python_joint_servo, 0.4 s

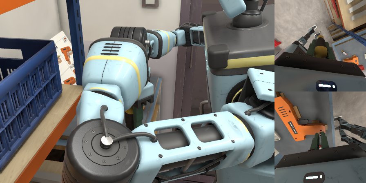R joints 60 67 -58 123 -105 93 143, 353 -327 960, -2 0 -100, -100 3 2, 8. L joints 108 40 -75 131 -70 101 139, 287 146 1154, -3 1 -100, 72 -70 -3, 29. Torso joints 508. Base. Camera 185 719 1571, 14 -86 -49, -99 -16 0
right.servo_j([1.039, 1.168, -1.018, 2.139, -1.834, 1.624, 2.490])
right.gripper.move(0.008)
left.servo_j([1.884, 0.701, -1.312, 2.282, -1.223, 1.770, 2.431])
left.gripper.move(0.029)
torso.move(0.508)
base.move(0.000, 0.000, 0.000)

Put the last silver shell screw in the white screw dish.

right.servo_j([1.160, 1.015, -1.045, 1.829, -1.841, 1.668, 2.321])
right.gripper.move(0.006)
left.gripper.move(0.000)
